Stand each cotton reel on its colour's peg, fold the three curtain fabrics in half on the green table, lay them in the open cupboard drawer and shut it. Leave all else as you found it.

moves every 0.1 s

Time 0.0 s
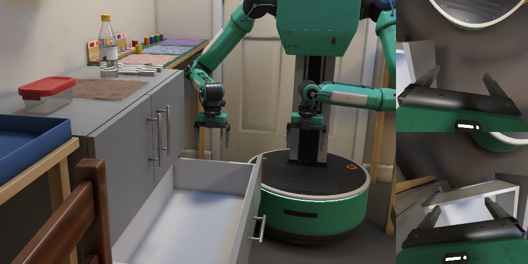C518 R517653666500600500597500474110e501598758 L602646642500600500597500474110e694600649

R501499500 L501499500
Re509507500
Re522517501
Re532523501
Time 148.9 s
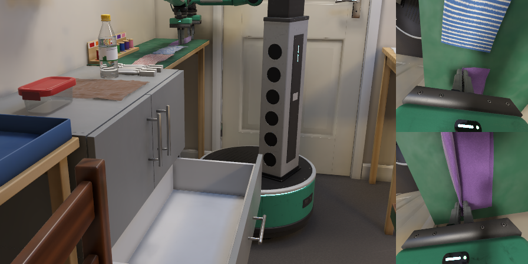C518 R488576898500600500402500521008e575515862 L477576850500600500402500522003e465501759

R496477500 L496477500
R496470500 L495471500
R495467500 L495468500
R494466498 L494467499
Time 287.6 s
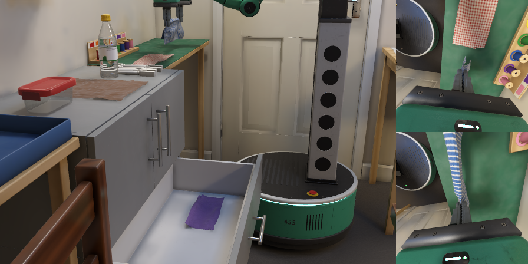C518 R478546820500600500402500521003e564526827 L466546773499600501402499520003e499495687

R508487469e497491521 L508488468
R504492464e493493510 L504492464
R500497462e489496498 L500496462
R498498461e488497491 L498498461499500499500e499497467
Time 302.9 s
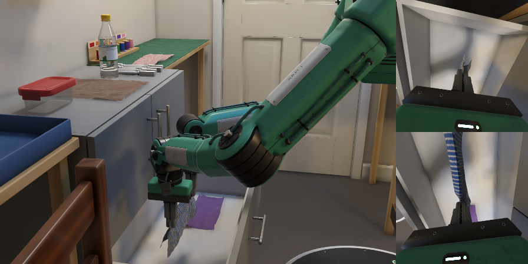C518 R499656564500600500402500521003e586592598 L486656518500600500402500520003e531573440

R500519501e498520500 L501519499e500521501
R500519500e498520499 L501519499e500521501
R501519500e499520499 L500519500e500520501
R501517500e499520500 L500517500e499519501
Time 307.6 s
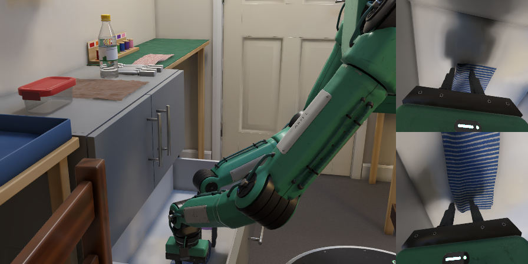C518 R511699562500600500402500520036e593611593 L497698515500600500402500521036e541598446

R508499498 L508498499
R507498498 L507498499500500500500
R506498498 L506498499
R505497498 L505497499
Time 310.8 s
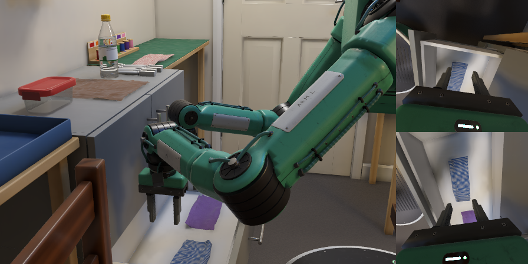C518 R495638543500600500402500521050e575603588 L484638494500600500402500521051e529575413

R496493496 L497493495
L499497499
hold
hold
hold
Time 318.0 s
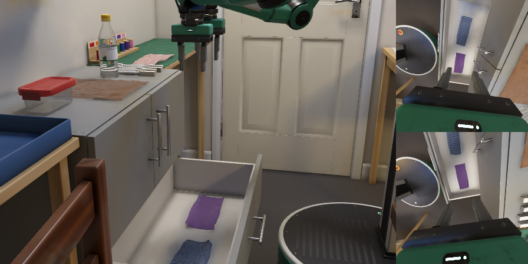C518 R512559625500600500402500521050e592525670 L501559577500600500402500521051e546496496

B500432499
B500435500
B500440500
B500444500
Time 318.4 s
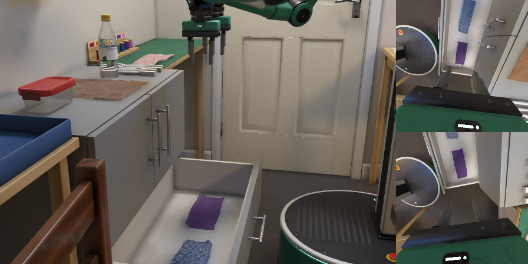C518 R518559653500600500402500521050e597525698 L507559605500600500402500521051e552496523

B500449499
B500455500
B500462500
B500468500
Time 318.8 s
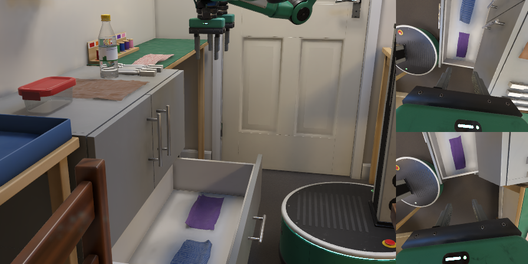C518 R522559673500600500402500521050e602525717 L511559625500600499402500521051e556496543

B500476500
B500484500
B500491500
B502495500
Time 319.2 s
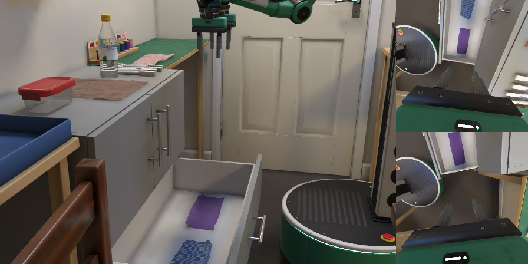C518 R523559681500600500402500521050e603525725 L512559633500600500402500521051e558496551

B506492500
B512483500
B518473500
B523464500
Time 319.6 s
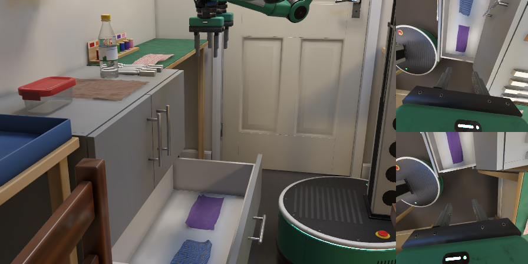C518 R520559687500600501402500521050e600525733 L509559639500600500402500521051e554496559

B528457500
B532451500
B535448500
B536446500
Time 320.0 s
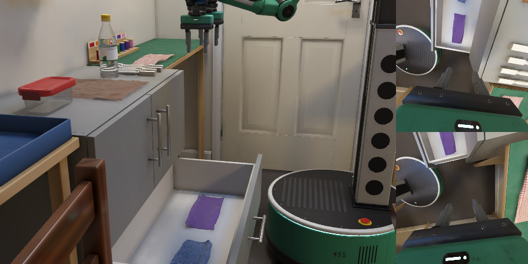C518 R511559711500600500402500521050e591525756 L500559663500600500402500521051e545496581

B537445499
B536446499
B535448500
B532452500
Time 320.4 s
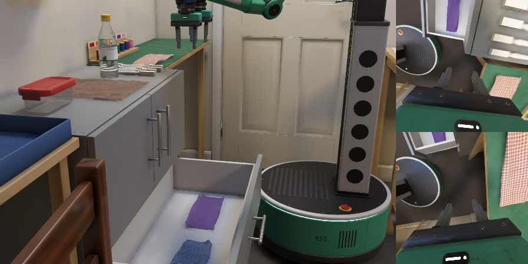C518 R501559738500600500402500521050e581525782 L490559689500600500402500521051e535496607

B528458499
B522466499
B517474500
B512483500
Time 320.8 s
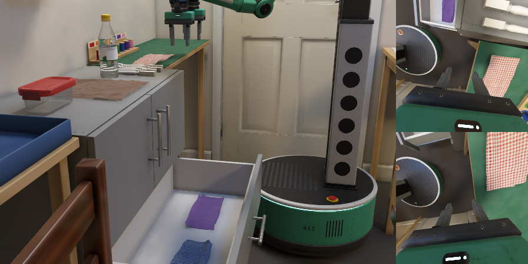C518 R494560755500600500402500522050e574525799 L483559707500600499402500521051e528496625

B506492500
hold
hold
hold
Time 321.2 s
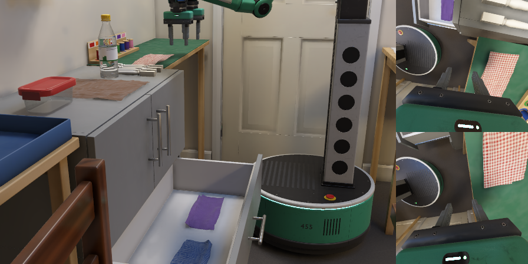C518 R493559757500600500402500522050e573525801 L482559709500600500402500521051e527496627

hold
hold
R497501501 L497500501
R493502499500500500503 L494502499
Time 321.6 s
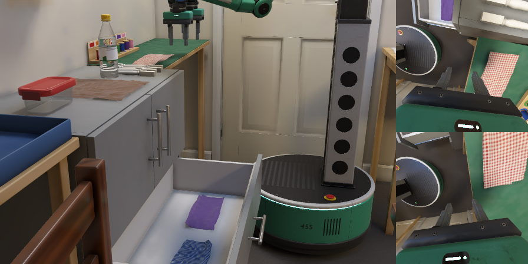C518 R493560757500600500402500522050e573525801 L481559709500600500402500521051e527496627

R489503498500500501500 L489503499
R484504499500500501503 L485504500500500501500
R480506499500500501500 L480506500
R477507498 L478507499500500501500
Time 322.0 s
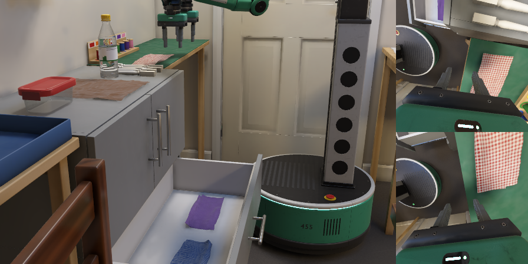C518 R486562756499600500402499522056e568522798 L475562708499600500402499521051e525496630

R476507498500499501500 L477507499
R476507497500499502506 L477507499501500502500
R477507497 L477507499
R477507498 L477508499
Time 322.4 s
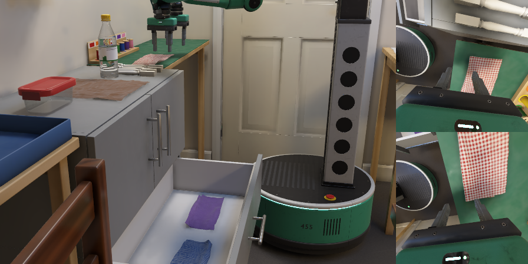C518 R475566754498600500402498521062e561517794 L464566707498600501402498521051e523496634

R479511499500500502500 L480511500500500501500
R483515499 L484515500
R491517499 L492517500
R498516500 L498516500
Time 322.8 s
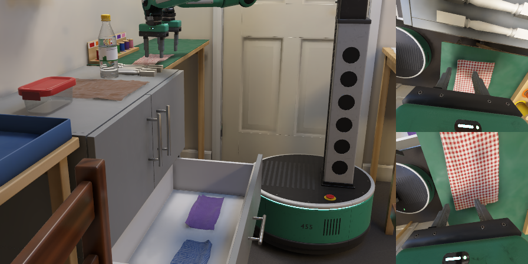C518 R467572753497600500402497521062e555512789 L456572707497600501402497521051e522497640

R501513501 L502513500
R502509501 L502509501
R502504501 L501504501
hold
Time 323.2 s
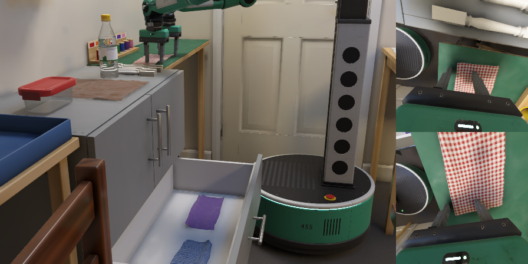C518 R467577753497600500402497521062e556512788 L457577707497600501402497521051e522499642

hold
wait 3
L502498500
hold
R502498500
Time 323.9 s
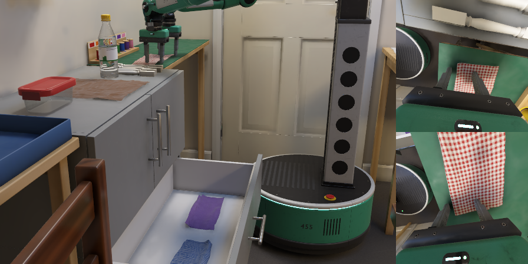C518 R467577753497600500402497521062e556512788 L457577706497600501402497521051e522499641

hold
hold
hold
R501500501 L501500501
R501501501 L501501501
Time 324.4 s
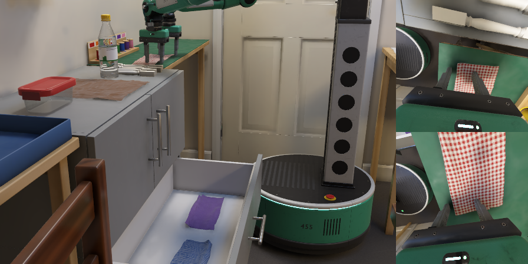C518 R467577753497600500402497521062e556512788 L457577707497600501402497521051e522499641

R501502501 L501502500
R501502500 L501502500
R501501500
R501501500 L501501501
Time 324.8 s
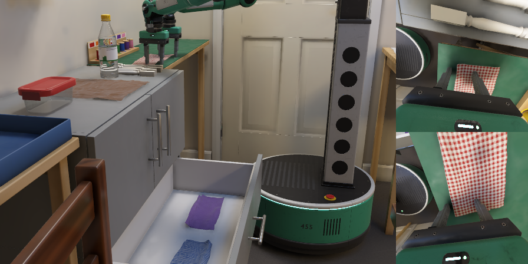C518 R467578753497600500402497521062e556512788 L457578706497600501402497521051e523499642

R501502501 L501502501
L501502501
hold
R501502501500500500496 L501502501500500500495
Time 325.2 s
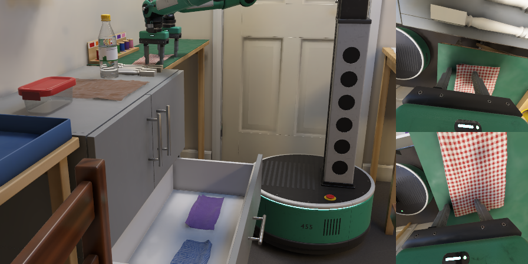C518 R467578753497600500402497521062e555512787 L457578706497600501402497521051e523499642

R500502501 L500502501
R499502501500500501492 L500502501500500500496
R497501502 L499502501
R496501502500500501494 L499502501500500500496
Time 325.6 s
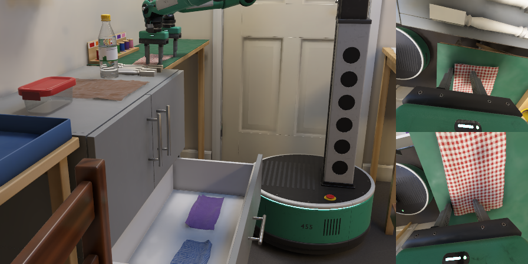C518 R467578753497600500402497521054e555511787 L456578707497600501402497521043e522499643

R496501502 L498501501
R497501502500500501492 L499502501500499500496
R497502502 L498501501
R498502502500500501495 L499501501499500500497
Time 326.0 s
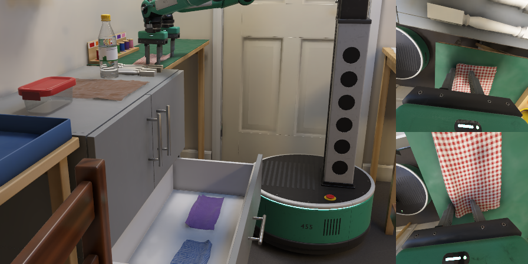C518 R465578753497600500402497521042e553510787 L455578707497600501402496520034e522499643

R497501502 L498501501
R497501502500500500495 L499502501500500500496
R497501502 L498501501
R498501502500500500496 L499501501500500500497
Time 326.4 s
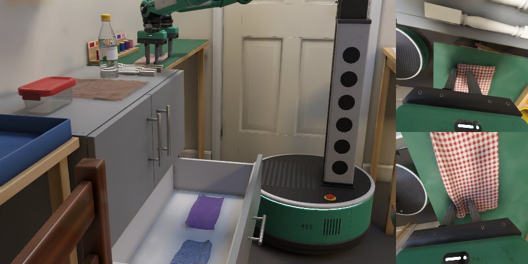C518 R464578754497600500402497521031e552509786 L454578707496600501402496521027e522499644

R498501502 L498501501
R499502502500500500494 L499501501500500500496
R499502502 L499501501
R499502502500500500496 L499501501499500500497
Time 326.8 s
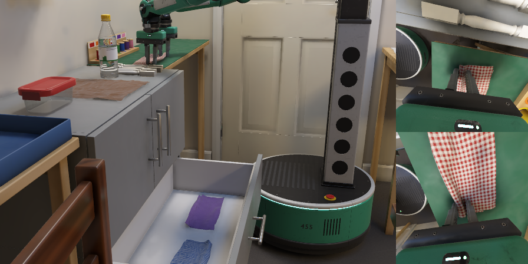C518 R463578754497600500402497521021e551508786 L454578707496600501402496521019e521499645

R498501502 L498501501
R498501502500500500493 L499502501500500500496
R497501502 L499502501
R497502502500500501494 L499501501500500500494
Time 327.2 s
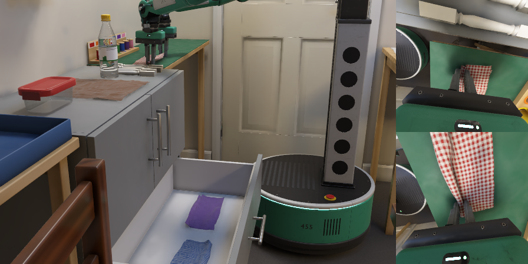C518 R462578754497600500402497521012e550506785 L453578707496600501402496521011e521499645

R497501502500500501494 L497501501500500500494
R497501503500500500495 L497502501
L497502501
R499501502 L499501501
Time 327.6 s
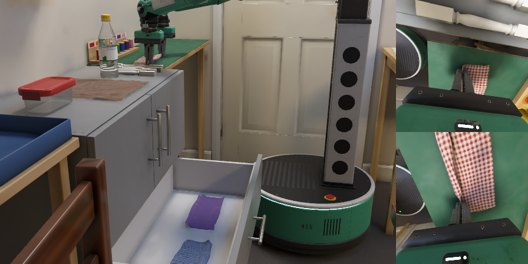C518 R460578754497600500402497520003e549505784 L451578708496600501402496521005e520499647

R500502502 L500501500499500500490
L500501500
hold
R500501502
L500502500
hold
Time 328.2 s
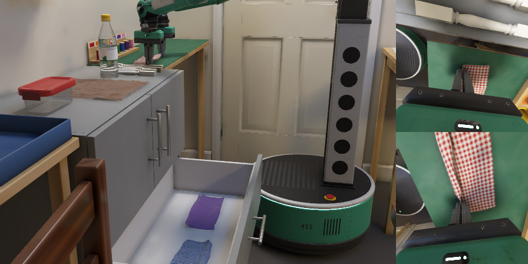C518 R460578754497600500402497520003e548504784 L451578708497600500402497521004e520498647

hold
R500498502 L499498500500500500500
R499494502 L498495501
R499489502500500499500 L498489501500500499500
R499483502 L499483501
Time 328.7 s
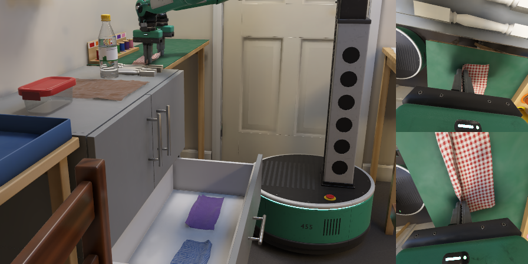C518 R459576755498600500402498520003e548504784 L450576708498600501402498521004e520498647

R499479501500500499500 L498478501500500499500
R499477501500501499500 L498477501
R499476501500501499500 L499477501499499498500
R500476501500500499500 L500477501
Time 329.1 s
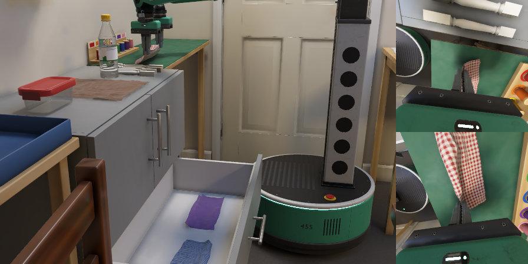C518 R458567755499600500402499521003e547502786 L449567708499600500402499520004e518495646

R502476501 L501476500
R503476501 L503476499
R505477500 L504476500
R505477500 L504476500
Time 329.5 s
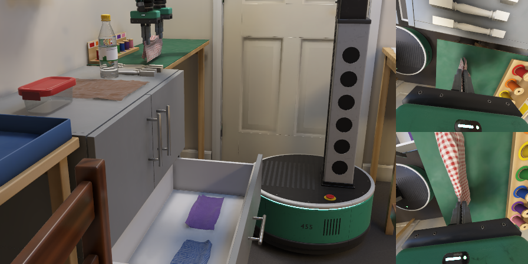C518 R458557755499600500402499521003e547503787 L450557708500600500402500520004e517492643

R504480501 L504479500
R503483501 L503482500
R503487500 L503487500
R503490500 L503490500
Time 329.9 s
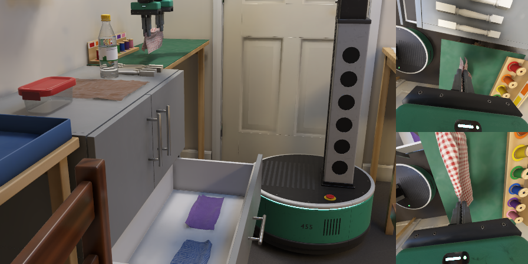C518 R459550755499600500402499521003e547503788 L451550708500600500402500520004e516489641

R502494501
hold
hold
hold
hold
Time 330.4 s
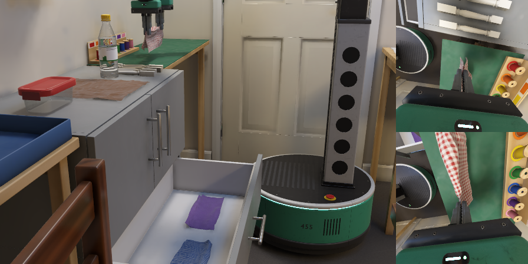C518 R459548755500600500402500521003e547503788 L451549708500600500402500520004e516489640

hold
hold
R506499504 L505498504
R511499509e505505511 L510498508
R516499514e509510516 L516498514
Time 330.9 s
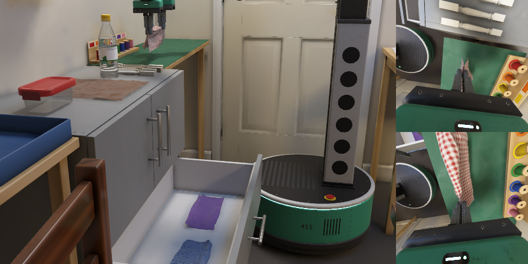C518 R462548757499600500402499521003e549505791 L453548710500600500402500520004e516489640

R520498518 L520498518
R524498522 L524498522
R527498525 L527498524
R529499526 L529498526e500504509
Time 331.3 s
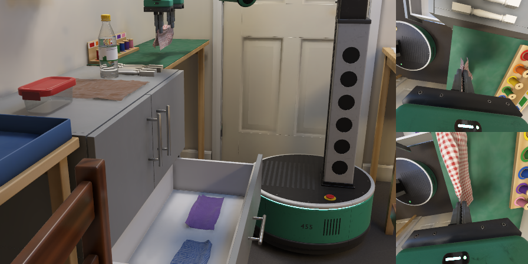C518 R472548767499600500402499521003e556512800 L463548720500600500402500520004e517492643

R529498526 L529498526
R529498526 L529497526
R529498526 L529498526
R529498526 L529498525
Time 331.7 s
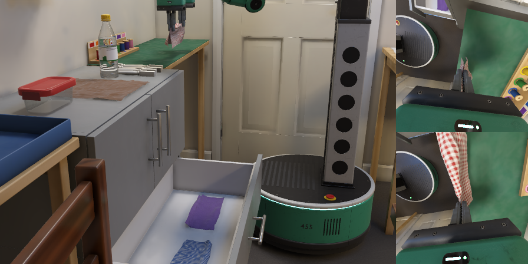C518 R484547778499600500402499521003e567520809 L475548731500600500402500520004e517495647

R529498526e522508523 L529498525
R529498525e522506523 L529498525
R528498525e522506521 L528498525
R525499522 L525498522
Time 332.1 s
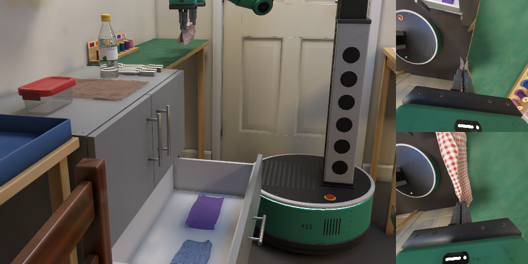C518 R496547789499600500402499521003e577523819 L487547742500600500402500520004e518498653

R521499518 L521498519
R516499514e511500514 L516499513
R511498510e506497515 L512499509
R506499504 L507499504
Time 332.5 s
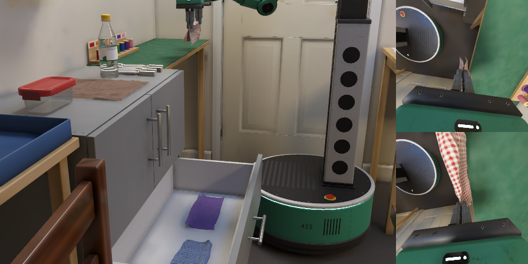C518 R501547795499600500402499521003e583524826 L493547748500600500402500520004e519500658

R503499501
hold
hold
hold
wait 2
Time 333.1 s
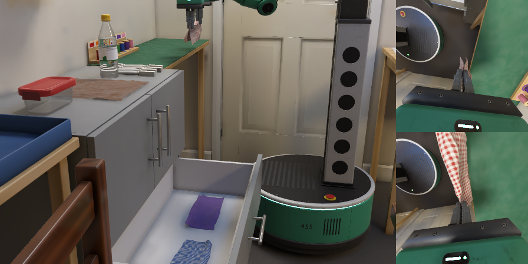C518 R502547795500600500402500521003e584524827 L493547748500600500402500520004e519500659

R500500499 L500500499
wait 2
L501499499
hold
B498502500
